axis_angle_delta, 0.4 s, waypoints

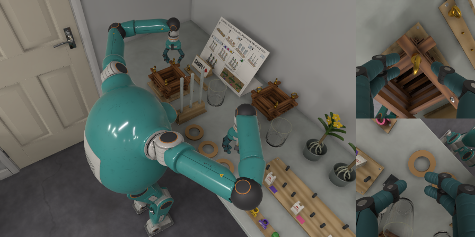R 305 -313 206, -1 -1 -100, -70 71 0, 25, tips 0 -22 146, 12 21 147, -12 20 146. L 438 390 139, 0 0 -100, 75 -66 0, 46, tips 0 32 146, 12 -31 147, -12 -31 146. Base. Camera -232 -705 1178, 34 53 -78, 85 -53 1

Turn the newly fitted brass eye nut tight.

right position: 0.0 0.0 0.0; gripper: 2.5; thumb: 0.0 0.1 0.0; index: 0.0 0.0 0.0; middle: 0.0 0.0 0.0
left position: 0.3 -0.2 0.0; rotation: 0.01 0.01 1.00 51.4; gripper: 4.6; thumb: 0.0 0.0 0.0; index: 0.0 0.0 0.0; middle: 0.0 0.0 0.0
